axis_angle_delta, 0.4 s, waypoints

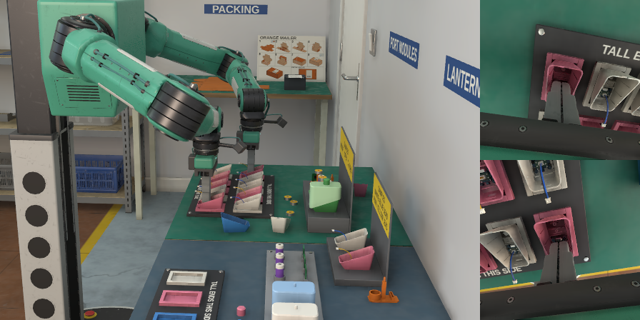R 366 -156 841, -1 1 -100, -1 -100 -1, 1. L 468 120 841, -1 0 -100, 2 -100 0, 0. Base. Camera 560 -1728 1382, -6 96 -27, 100 7 1

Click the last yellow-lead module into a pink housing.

right position: 0.0 0.0 -0.3; rotation: 0.66 -0.72 0.20 0.1; gripper: 0.0
left position: 0.0 0.0 -0.3; rotation: 0.98 -0.18 -0.13 0.4; gripper: 0.0
base: 0.0 0.0 0.0
